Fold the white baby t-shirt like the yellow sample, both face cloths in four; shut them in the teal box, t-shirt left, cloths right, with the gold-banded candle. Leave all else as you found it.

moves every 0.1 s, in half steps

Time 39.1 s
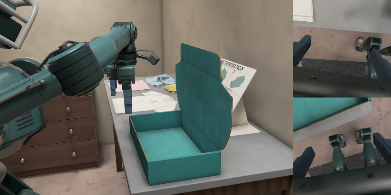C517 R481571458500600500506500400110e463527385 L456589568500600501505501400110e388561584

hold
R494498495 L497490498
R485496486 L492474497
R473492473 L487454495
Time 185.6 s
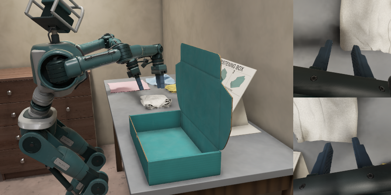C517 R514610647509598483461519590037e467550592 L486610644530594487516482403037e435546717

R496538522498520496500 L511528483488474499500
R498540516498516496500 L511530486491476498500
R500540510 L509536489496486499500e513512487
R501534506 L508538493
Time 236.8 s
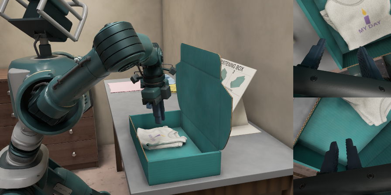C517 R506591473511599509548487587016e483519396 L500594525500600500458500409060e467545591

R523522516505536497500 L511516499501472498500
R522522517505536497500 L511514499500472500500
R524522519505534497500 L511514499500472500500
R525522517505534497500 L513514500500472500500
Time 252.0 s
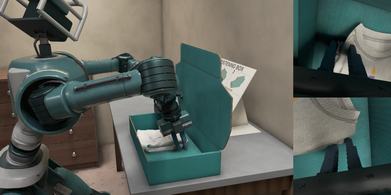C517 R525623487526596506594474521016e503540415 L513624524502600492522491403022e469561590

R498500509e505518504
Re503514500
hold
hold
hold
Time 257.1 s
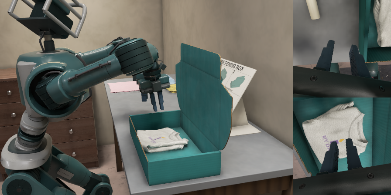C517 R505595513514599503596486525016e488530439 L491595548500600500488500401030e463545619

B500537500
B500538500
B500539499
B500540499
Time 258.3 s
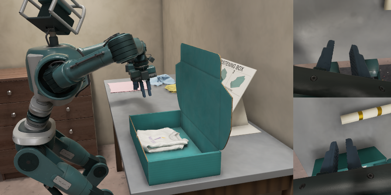C517 R494595564514599503596486525016e477530488 L480595599500600500488500401030e452545668

B500542500
R500500500 L500500500 B500541500
B500540500
B500539500
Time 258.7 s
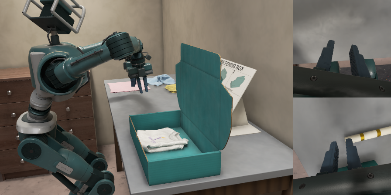C517 R490595581514599503596486525016e473530505 L476595616500600500488500401030e449545685

B500538500
B500537500
B500537500
B500535500
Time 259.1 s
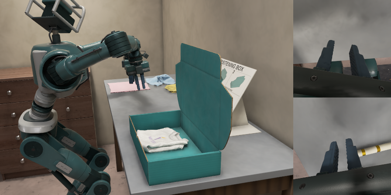C517 R487595596514599503596486525016e470531520 L473595631500600500488500401030e445545700

B500533500
B500532500
B500530500
B501529500
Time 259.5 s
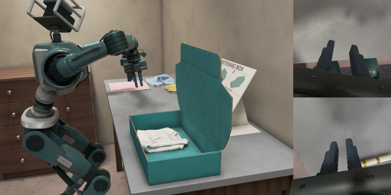C517 R484595609514599503596486525016e467531533 L470595644500600500488500401030e442545713

B501527500
B500525499
B500522499
B500520500
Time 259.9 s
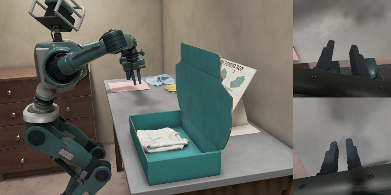C517 R482595619514599503596486525016e465531544 L468595655500600500487500401030e440545724

B500518500
B500516500
B500514500
B500511500
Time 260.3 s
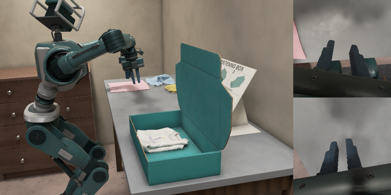C517 R481595625514599503596486525016e463531550 L466595661500600500488500401030e439545730

B500509500
B500507500
hold
B500502500
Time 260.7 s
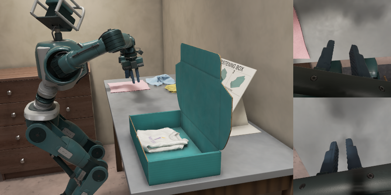C517 R480595629514599503596486525016e463531553 L466595664500600500488500401030e438545733

hold
hold
hold
hold
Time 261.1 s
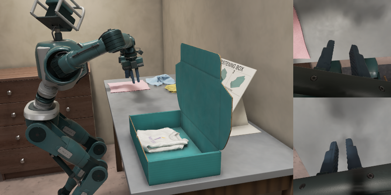C517 R480595629514599503596486525016e463531553 L466595664500600500488500401030e438545733

R498498506500492500528 L498498509500504500514
R496496515499484502500 L497496520500506500500
R493494522498472503500 L495494532500510500500
R492492527496464502500 L493492538500514500500
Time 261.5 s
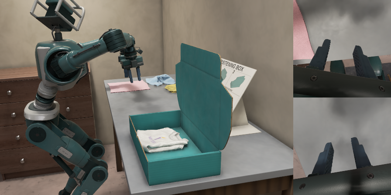C517 R479594632512599503591487539039e463530555 L465594669500600500482500402044e436545736

R492492529496462502500 L492492542500516500500
R492492532497462500500 L494492543500516500500
R491492531498460503500 L494492543500514500500
R491492531498460503500 L494492543500514500500
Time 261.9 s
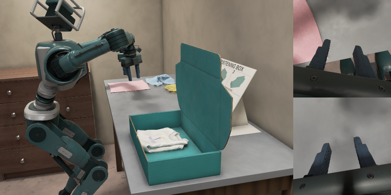C517 R477592639510599504577490563044e466531561 L463592678500600500471500404044e431546744

R492492529498462503500 L494492543502514501500
R492494529496462502500 L494492543502516501500
R491494531496462502500 L494492541500516500500
R491494531499462502500 L492494542500514500500
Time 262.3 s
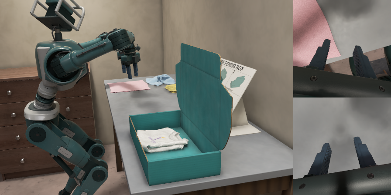C517 R475591645507600504557493582044e467531567 L462591687500600500461500408044e426547750

R492494532499462502500 L492494542500514500500
R494494531498460503500 L494494541500516500500
R492494529496460502500 L495494542500516500500e470498525
R492494529496462502500 L494496543502516501500
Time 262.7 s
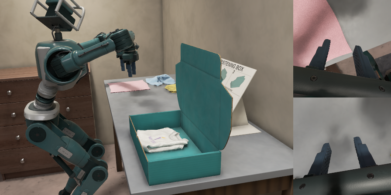C517 R473589651504600503531495595044e469532573 L460589695500600500451500413044e420548755

R491496531496462502500 L494496543502514501500
R492498532498462503500 L494496541500514500500
R492498532498462503500 L494496541500514500500
R492498529499460502500 L494498541500516500500
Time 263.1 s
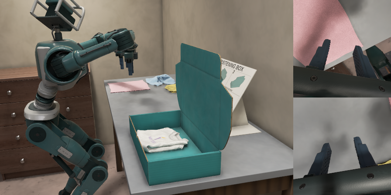C517 R471589658501600502504498600044e470533581 L459589704500600500442500419044e413548760

R494498531497460500500 L495498542500516500500
R494498531497462500500 L495498542500514500500
R492498532498462503500 L494498541500514500500
R492500532499462502500 L494500541502516501500
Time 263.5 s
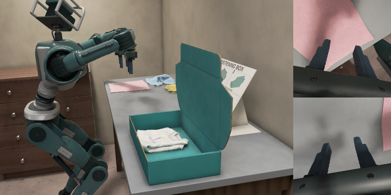C517 R470588664500600500476500597044e470534588 L457588712500600499433499426044e407550764

R494500531500462500500 L494500541503516500500
R494500531500462500500 L494500541501514498500
R492500532500460500500 L494500541500514500500
R494500533500460500500 L495502539500516500500
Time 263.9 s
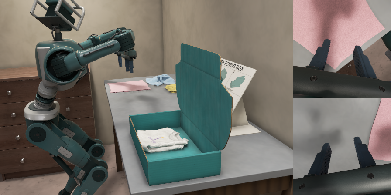C517 R468588671500600500450500586044e470536595 L456588721500600500425500433044e401551767

R495500532500462500500 L495500539500516500500
R495500532500462500500 L494500541500514500500
R494500533501462498500 L495500542500514500500
R494502533501462498500 L496500540502516501500
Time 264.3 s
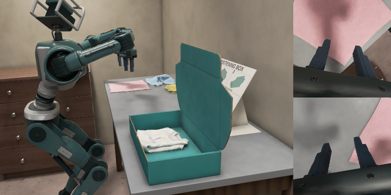C517 R467588677500600500430500572044e469537602 L455589728500600500419500441044e395553769

R494502533500460500500 L495500539502516501500
R495502532500460500500 L495502539500514500500
R494500533500462500500 L494502541500514500500
R494500533500462500500 L495500539500516500500e475496506
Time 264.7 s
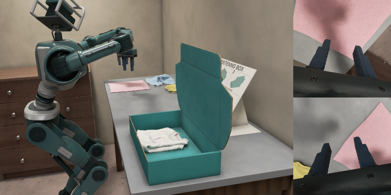C517 R466589685500600500411500546044e468539609 L453589737500600500413500451044e391554770

R496500535500460500500 L495500539500516500500
R497502533500460500500 L495500539500514500500
R496502535502462501500 L495502539500514500500
R494502533502462501500 L495502539501516498500
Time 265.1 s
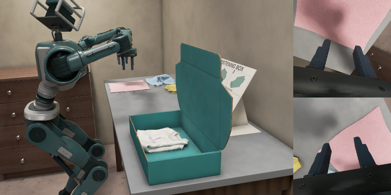C517 R465589691500600500403500523044e465540616 L452589744500600499408499460044e386554771

R497502533501462498500 L495502539501516498500
R497502533501460498500 L495502539502516501500
R496502535500460500500 L495502539502514501500
R496502535500462500500 L494502536500514500500
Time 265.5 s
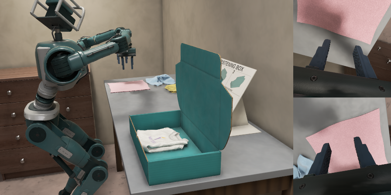C517 R464589699500600500400500491044e462542623 L451589753500600500404500472044e383555772

R496502528500470500500 L497502530500512500500
R498502519500478500500 L497502523500510500500
R500502510500488500500 L499502512
R499500504
